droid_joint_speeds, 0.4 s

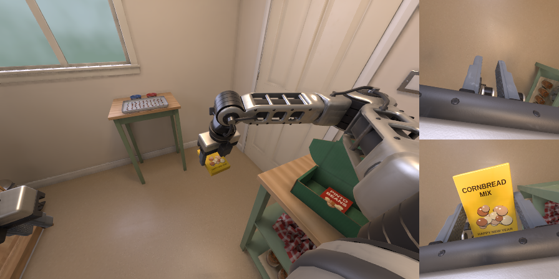R joints 92 61 -90 126 -104 83 -115, 418 -220 161, 31 0 -95, 0 -100 0, 71. L joints 102 60 -102 126 -102 78 -113, 416 219 159, 30 -1 -95, 0 -100 1, 22. Torso joints 454. Base. Head -29 36. Camera 118 -43 484, 71 -39 -58, -48 -88 0

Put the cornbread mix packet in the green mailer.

[0.00, 0.00, 0.00, -0.01, 0.00, 0.00, 0.00, 0.40, 0.00, 0.00, 0.00, -0.01, 0.00, 0.00, 0.00, 0.80, 0.000, -0.308, 0.003, -0.035, 0.00, 0.00]
